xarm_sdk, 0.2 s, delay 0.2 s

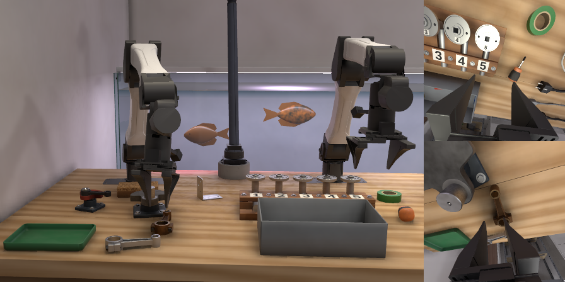R 459 -204 56, 27 -7 -96, 15 99 -3, 36. L 399 297 128, 0 -1 -100, 4 100 -1, 75. Camera 1541 -118 387, -98 3 -17, 3 100 0
right.set_servo_cartesian([459.3, -204.5, 55.9, -178.5, 16.1, 171.9])
right.set_gripper_position(408)
left.set_servo_cartesian([399.0, 297.4, 127.6, -179.4, -0.2, 177.7])
left.set_gripper_position(850)

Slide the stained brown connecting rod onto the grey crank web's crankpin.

right.set_servo_cartesian([464.5, -198.9, 53.8, -178.5, 16.3, 176.1])
left.set_servo_cartesian([399.0, 297.3, 127.7, -179.4, -0.2, 177.7])
